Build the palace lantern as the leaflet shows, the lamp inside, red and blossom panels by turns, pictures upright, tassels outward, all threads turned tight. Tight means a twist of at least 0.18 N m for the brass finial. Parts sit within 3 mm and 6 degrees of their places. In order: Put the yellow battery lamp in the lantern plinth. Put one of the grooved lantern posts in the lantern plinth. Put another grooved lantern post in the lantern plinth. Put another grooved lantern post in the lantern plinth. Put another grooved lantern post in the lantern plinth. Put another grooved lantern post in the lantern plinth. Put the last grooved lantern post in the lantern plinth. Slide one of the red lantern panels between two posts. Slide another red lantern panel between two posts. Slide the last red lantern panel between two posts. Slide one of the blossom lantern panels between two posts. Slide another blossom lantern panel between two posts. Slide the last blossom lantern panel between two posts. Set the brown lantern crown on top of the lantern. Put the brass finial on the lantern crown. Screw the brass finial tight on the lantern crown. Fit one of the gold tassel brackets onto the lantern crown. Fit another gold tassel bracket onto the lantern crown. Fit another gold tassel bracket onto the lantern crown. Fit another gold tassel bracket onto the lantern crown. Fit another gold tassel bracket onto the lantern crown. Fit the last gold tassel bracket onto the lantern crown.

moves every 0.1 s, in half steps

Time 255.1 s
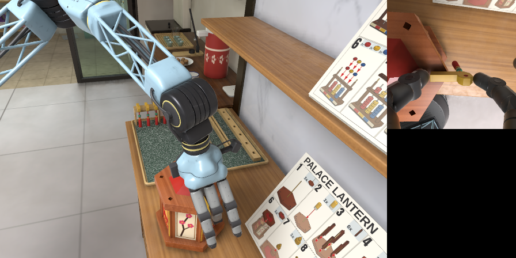C535 R513632365518598500534494406068t500454675i530599674m500545678r470600674e419533441

R498492500t500490500i500519488m500504500r500519488
R500476502i500514490r500515489
R502456502t500497500i500510492r500510492
R503430508500498500500t500503500i500507494r500506495e481478497
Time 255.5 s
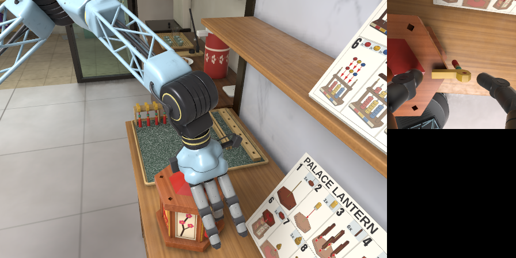C535 R513627365518598500534494406081t500445675i530620661m500549678r470621660e417531440

R505412517500494500500r500504497e475474498
R505412540500492500500i500502498e467472506
R501426563500490502500t500502500e460476515
R495450594500490502500e451486533
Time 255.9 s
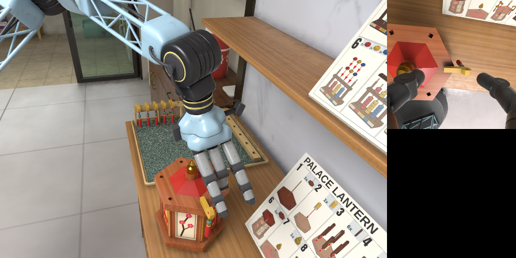C535 R514610373518598501539493408078t500448675i530624657m500549678r470624658e410525442

R491472618500490502500e444494547
R483492631498490502500e441502556
R479508632498492502500e441508557
R477516632500494502500e445514557
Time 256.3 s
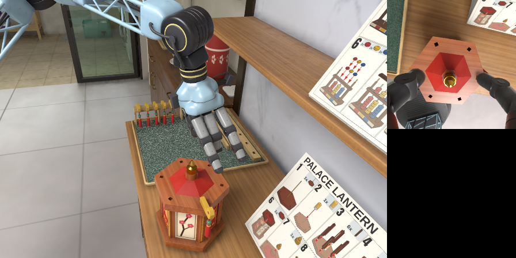C535 R511607398517598501545493411077t500448675i530624657m500549678r470624658e397525453

R477520632501494504500e449520554
R479520632499494504500e452524549
R479520632499496504500e454526547
R477520632499498504500e457526544
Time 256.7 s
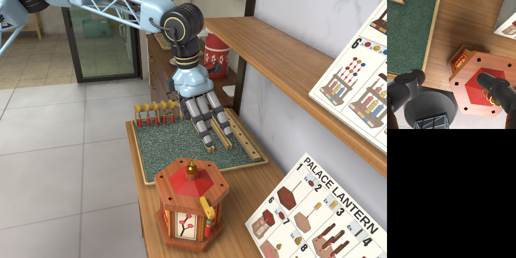C535 R506611426515599500548493412077t500448675i530624657m500549678r470624658e387530464

R477520632499498506500e463530543
R479520632497498507500e469534540
R479520632497498507500e472534536
R477520632497500507500e476536533
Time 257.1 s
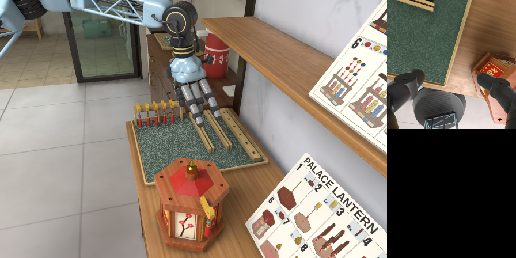C535 R501615454511599498549493413077t500448675i530624657m500549678r470624658e379537473

R477520632499500506500e481538532
R477526630499502506500e485540529
R477528628499504506500e489542528
R474532627499508504500e491544526
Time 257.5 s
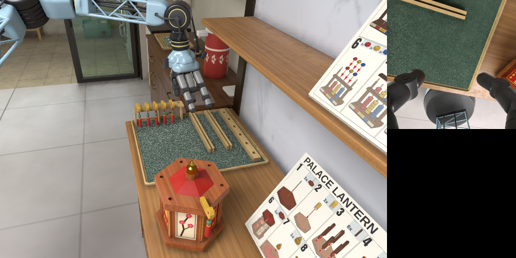C535 R496620481506600496548493412077t500448675i530624657m500549678r470624658e376546479

R474534627499510504500e492544524
R472540627501510504500e496548523
R470544625501512504500e498550523
R469548622502514502500e500548520
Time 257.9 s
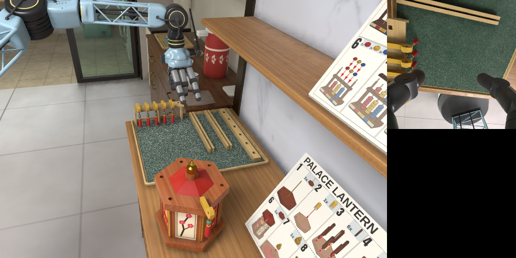C535 R490628508503600494541493409077t500448675i530624657m500549678r470624658e375557485

R471548617502516502500e503550518
R472552603502516502500e505550515
R478556581502514500500e507548515
R487554551502510500500
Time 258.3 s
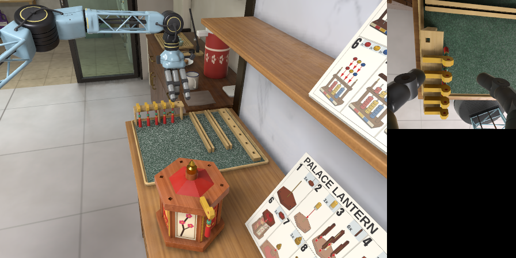C535 R483639530502600493530493405077t500448675i530624657m500549678r470624658e376568488

R494546523
R499528506
R500508500
R502498500502500500500
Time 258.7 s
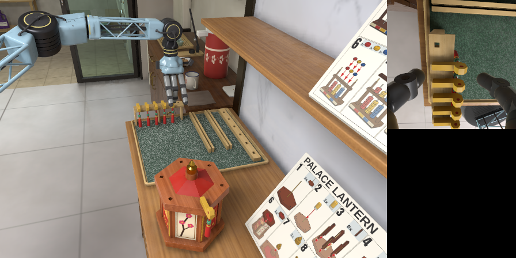C535 R483646533502600493528493404077t500448675i530624657m500549678r470624658e376571489

hold
hold
hold
R500516498
R500534498
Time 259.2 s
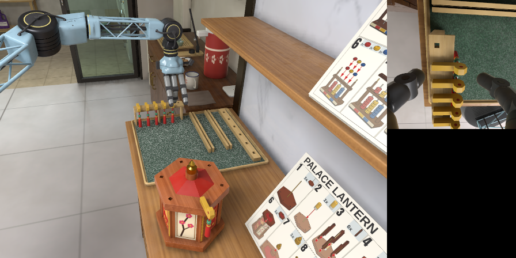C535 R483647533502600494528494404077t500448675i530624657m500549678r470624658e376571489

R500544500
R500540500
R500526498
hold
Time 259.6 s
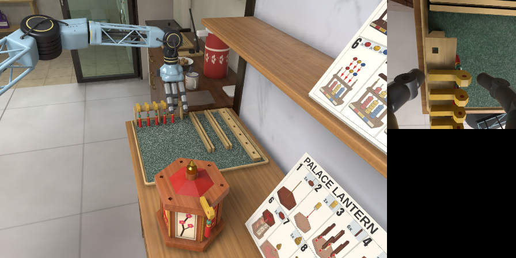C535 R483655533502600494528494404077t500448675i530624657m500549678r470624658e376575490

hold
R500498500
Rt500502500m500498500
Rt500505500m500495500
Rt500509500m500491500
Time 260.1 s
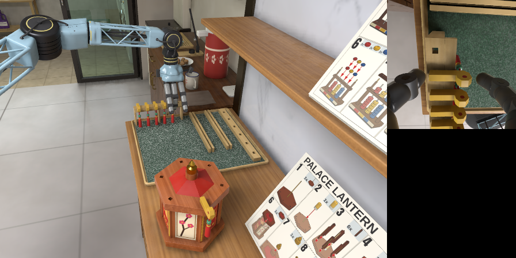C535 R483655533502600494528494404074t500450675i530624657m500547678r470624658e376574490

Rt500511500m500489500
Rt500512500m500489500
Rt500505500i500498502m500492499r500500499
Rt500515497i500496503m500477494r500497502
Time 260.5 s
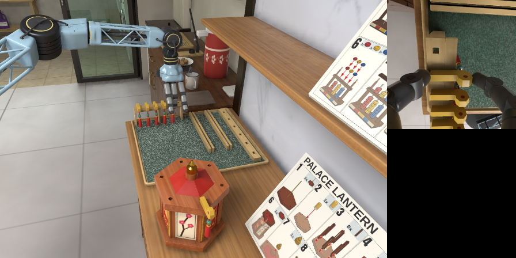C535 R483654533502600494528494404060t500457676i530624657m500540678r470623659e376574490

Rt500526493i500493505m500461486r500494505
Rt500528492i500492506m500459485r500494505
Rt500532491i500492506m500457484r500495504
Ri500493505r500495503
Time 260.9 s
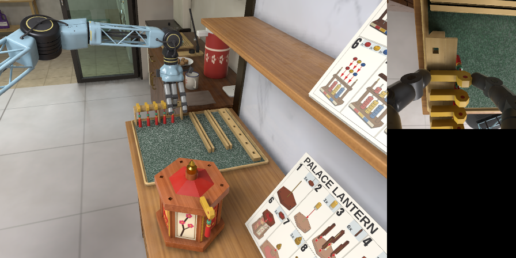C535 R483655533502600494528494404057t500458676i530615664m500538677r470613667e376574490

Rt500531491i500492505r500496503
Ri500492505r500497502
Ri500493504r500496503
R500496498i500494504r500498501e498506502
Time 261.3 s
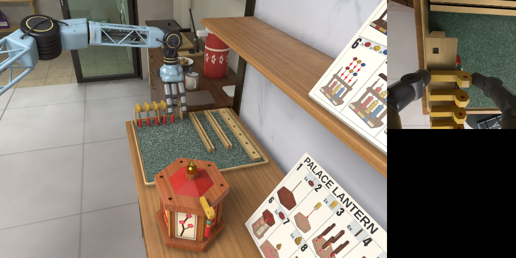C535 R483655533502600494528494404057t500458676i530606670m500538677r470608670e376574490

R500482498i500495503
R502464498i500495503
R502440491i500494503r500497502
R507430482500498500500
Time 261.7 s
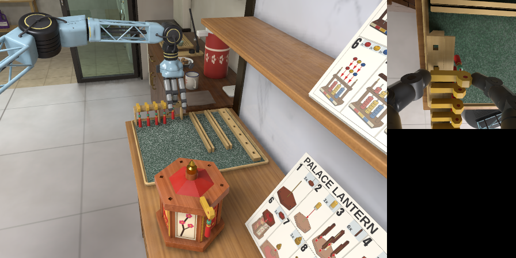C535 R483648532502600494528494404057t500458676i530600673m500538677r470607671e376571489

R510436466500492500500i500495503r500496502e498464490
R520450443500486500500r500499500e501470492
R530462417500480502500r500499500
R537466394498474502500r500497501
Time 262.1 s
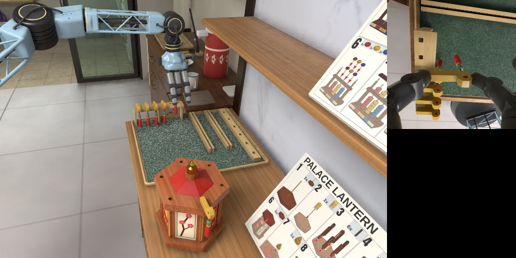C535 R487637521502600495537494407057t500458676i530595676m500538677r470603673e376563487

R543472380498474502500r500495502e514460479
R543476378498474500500e519466480
R544480376498476500500r500495502e526468477
R546480374498476500500e533466472
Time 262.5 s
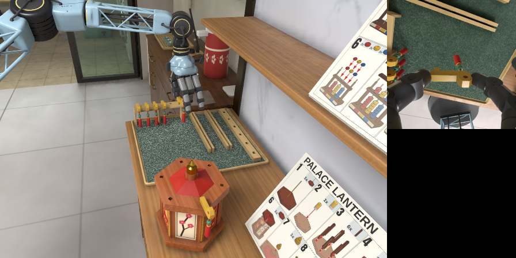C535 R496631496503600495554494416057t500458676i530595676m500538677r470598675e380555482

R546482374498478500500e537468469
R544484376498478500500e541472468
R544484376498478500500e543474466
R544482374498478500500e546472463
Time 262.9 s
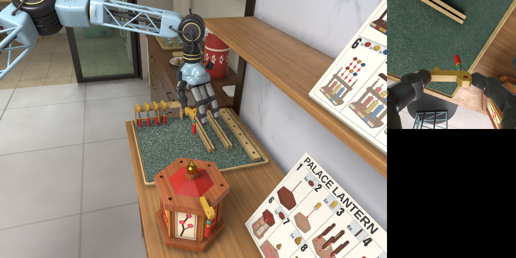C535 R506628470503600495567494426057t500458676i530595676m500538677r470595676e388548475

R544482374498476500500e547472459
R544482374498476500500e549474456
R544484374500476500500e552474450
R544482374500474498500e551474448
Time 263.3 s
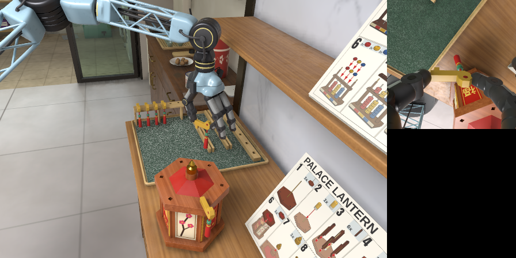C535 R515624444503600495579495439057t500458676i530595676m500538677r470595676e399542466

R542482372500474498500e551476446
R540480375500474498500e552476442
R540480375500474498500e553478435
R542480374500472498500e554480431
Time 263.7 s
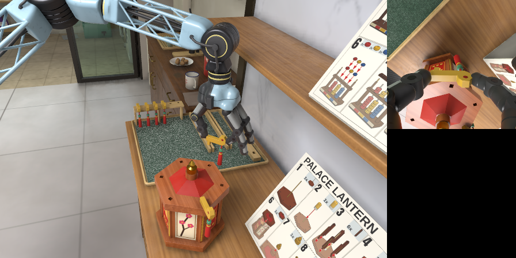C535 R524621417505600496590494456057t500458676i530595676m500538677r470595676e410537453

R540480375500472500500e556484429
R537480381502472500500e554486427
R530486399502474498500e543488435
R520494419502478498500e529492450
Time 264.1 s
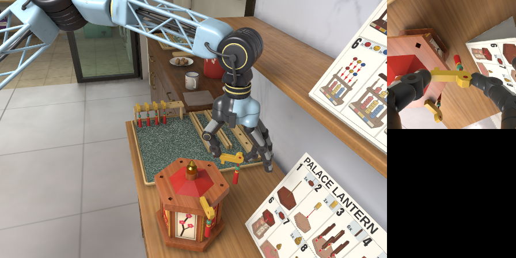C535 R532617393506600499597494475057t500458676i530595676m500538677r470595676e422534438

R505516448500486498500
R492538469500492500500
R486550488500496500500
R486546499
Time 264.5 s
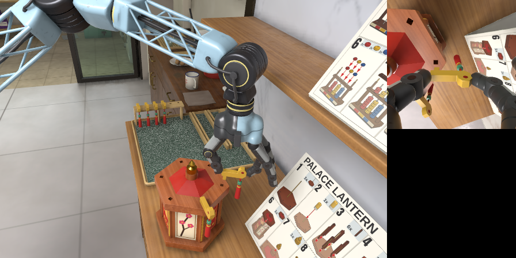C535 R532623385506600500598494483057t500458676i530595676m500538677r470595676e424534434

R491528504
hold
R500500498
hold
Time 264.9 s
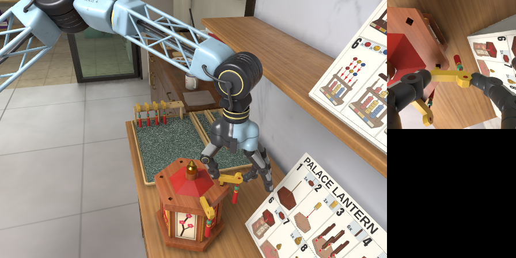C535 R530627385506600499598494483057t500458676i530595676m500538677r470595676e424535435

R500500500
R501498504498500498500
R503498506496500499500
hold
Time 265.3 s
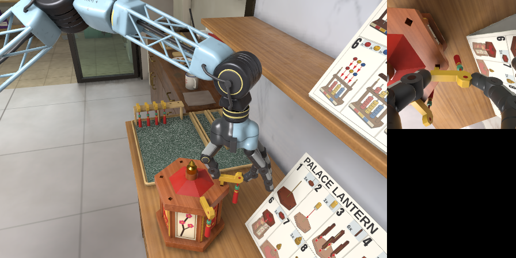C535 R531627386507600498598493483057t500458676i530595676m500538677r470595676e424535436

R502504502
R500506500
R500506500
R500506500
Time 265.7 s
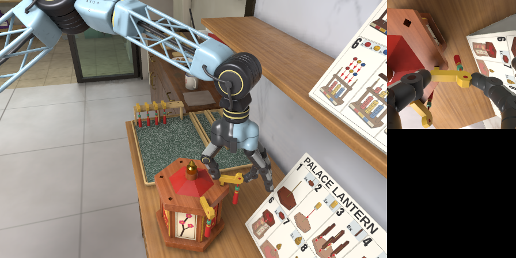C535 R531628386507600498598493483057t500458676i530595676m500538677r470595676e424536437

R500506498
R500506500e501508508
R500504500
R500504500
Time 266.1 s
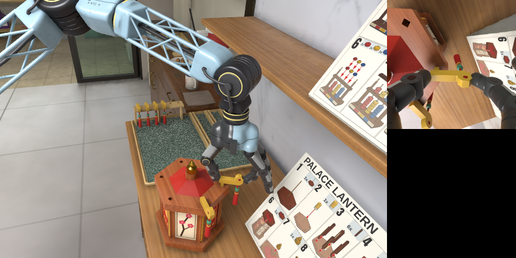C535 R531629386507600498598493483057t500458676i530595676m500538677r470595676e424537438

hold
hold
hold
R500510500
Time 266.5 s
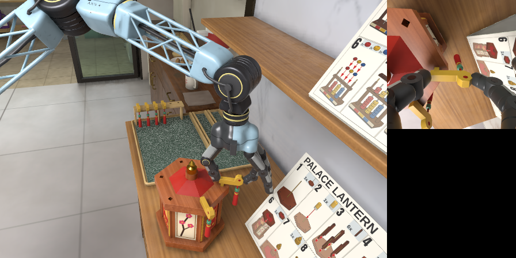C535 R531629386507600498598493483057t500458676i530595676m500538677r470595676e424537438

R500518500
R500520500
R500512498
R498506498
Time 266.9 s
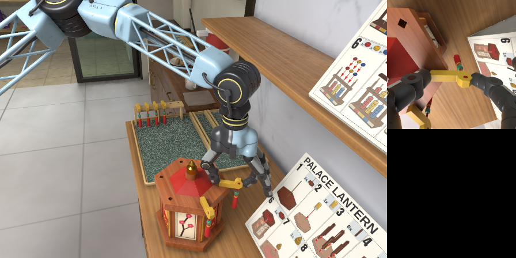C535 R531632386507600498598493483057t500458676i530595676m500538677r470595676e425538438

hold
hold
R500502500t500516497m500477495
R500500500t500499500m500499500
Rm500500501
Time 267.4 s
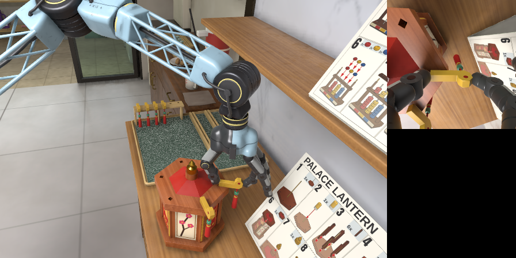C535 R531632386507600498598493483060t500457676i530595676m500540678r470595676e425538438

Rm500500499
Rt500499500m500500499
R500500500
Rt500495500i500502499m500504500r500502499
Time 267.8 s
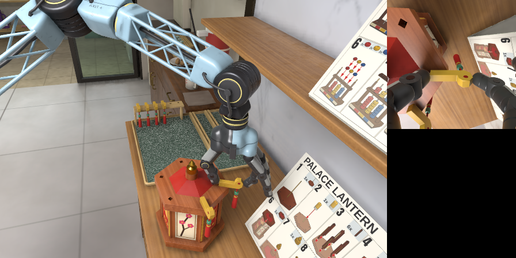C535 R531632386506600498598493483062t500456675i530595676m500541677r470595676e425538438

Rt500491500i500515492m500509500r500515492
R498496500t500490500i500517491r500517491
R498492500t500490501i500516490m500504501r500516490
R498476500t500491501i500515489r500515489
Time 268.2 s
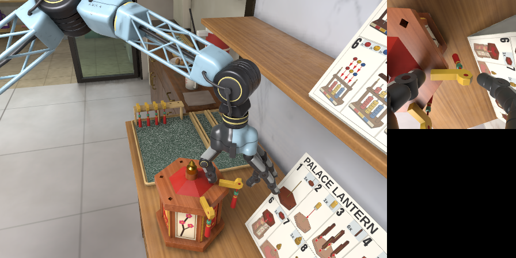C535 R531631386507600498598493483077t500449675i530611668m500549678r470611667e425537438

R498460502t500493500i500513490r500512491
R496452511500502500500t500501500r500509493e484484503
R493456526500506500500t500504500e480488512
R484474548502510500500t500505500i500502498e474492525
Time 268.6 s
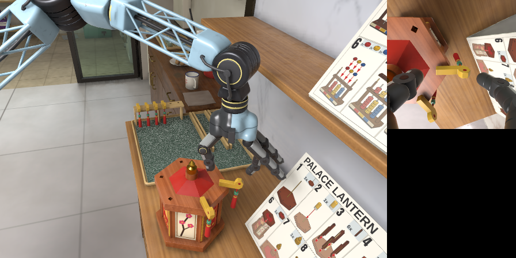C535 R530622390507600498598493480079t500447676i530623658m500549678r470624658e422534438

R477490565502512500500e466496539
R470504589500514500500e457500553
R463510610500518502500e446504563
R458510624500520500500e441508566
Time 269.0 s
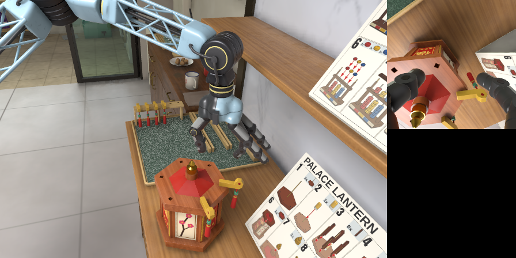C535 R523623409507600498595493469077t500449676i530624657m500549678r470624657e412534448

R456512626500520500500e437512566
R456514628500520500500e438514562
R458514628502522502500e440518560
R456512626502522502500e441520556
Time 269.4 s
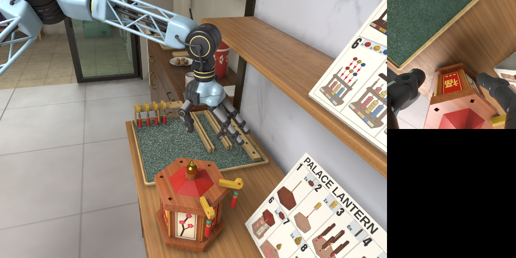C535 R514625436507600497588493454077t500449676i530625657m500549678r470624657e399537462

R454514626500522500500e441522554
R452514627500524500500e440524552
R452514625500524500500e444528549
R454516624500524502500e447532544
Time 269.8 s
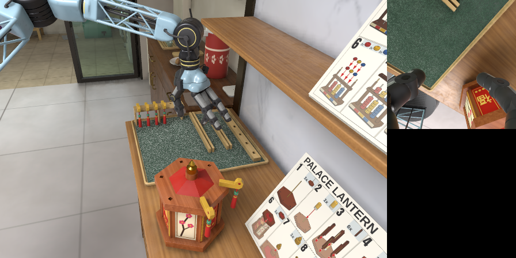C535 R503628462506600496579492439077t500449676i530625657m500549678r470624657e386542473

R452516625502526502500e451534542
R449518623500528502500e450536540
R449516623500528500500e454534535
R447518624500528500500e457536532
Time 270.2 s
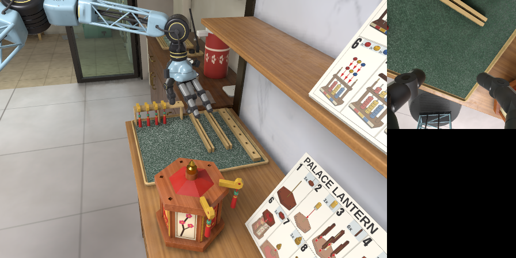C535 R493632488505600494565492424077t500449676i530625657m500549678r470624657e376550481

R447516622500530502500e461538530
R447518622500530502500e468538526
R449520619502530502500e472536523
R450520613502530502500e477536520
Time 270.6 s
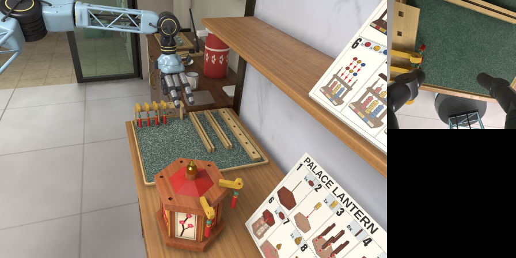C535 R481636513503600493546493412077t500449676i530625657m500549678r470624657e368558487

R454520604502530500500e485536519
R464528582502526500500e488534514
R472536558502522500500
R484540533502514500500
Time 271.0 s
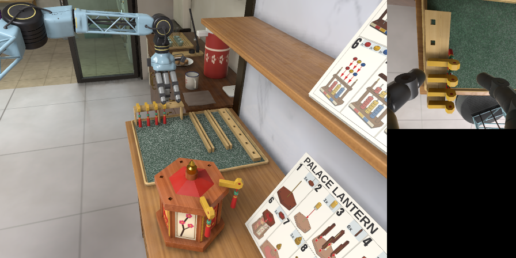C535 R474642529502600493530493405077t500449676i530625657m500549678r470624657e365565491

R493542516502506500500
R498528502
R500510500
hold
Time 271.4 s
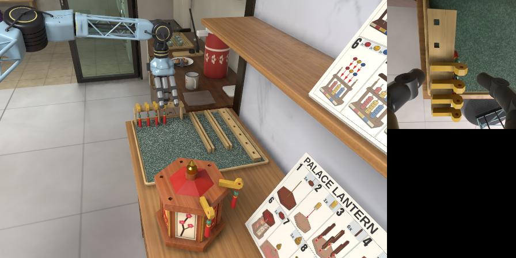C535 R473647531502600494528493404077t500449676i530625657m500549678r470624657e365568491

hold
R502516498500500502500
R502530498
R502540500e501524506
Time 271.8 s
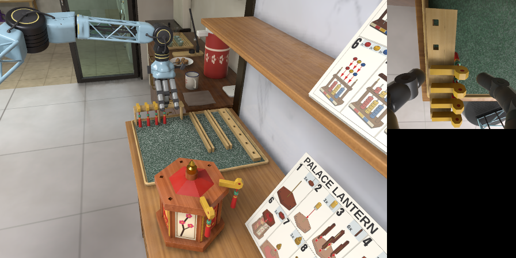C535 R474651530501600494528494404077t500449676i530625657m500549678r470624657e366569492

R498534500
R498522500
hold
hold
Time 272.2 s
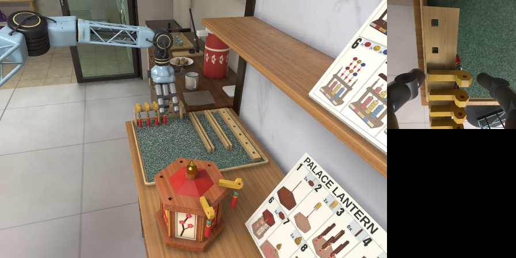C535 R473655530501600494528494404077t500449676i530625657m500549678r470624657e365572492

hold
Rt500502500m500498500
Rt500505500m500495500
Rt500508500m500492500
Rt500511500m500490500
Rt500512500m500489500
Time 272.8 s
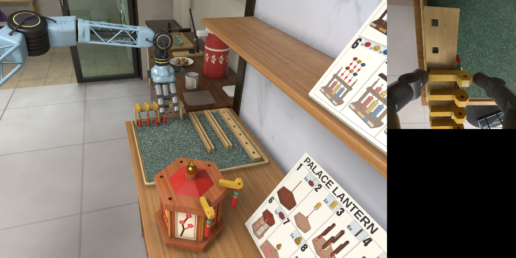C535 R473655530501600494528494404063t500455676i530625657m500541678r470624657e365572492

Rt500506499i500498502m500491498r500498501
Rt500515496i500494505m500475493r500495504
Rt500526492i500493506m500460485r500493506
Rt500529492i500492506m500459485r500492506
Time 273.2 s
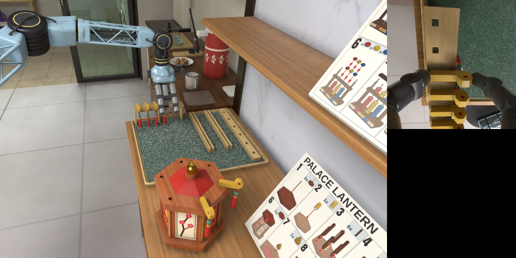C535 R473655531501600494528494404058t500457676i530620661m500538677r470620661e365572492

Rt500531491i500492506m500457484r500492506
Ri500492506r500492506
Ri500492505r500492505
Ri500492505r500492505
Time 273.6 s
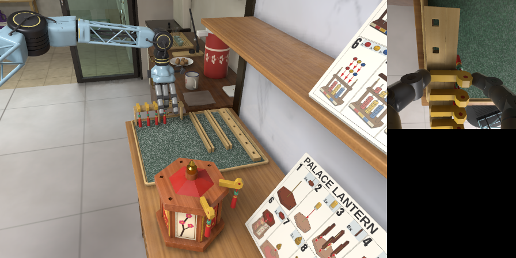C535 R473655531501600494528494404057t500458676i530610668m500538677r470610668e365572492

Ri500492505r500492505
R500496498i500492505r500492505
R500480498i500492504r500492504
R502460498
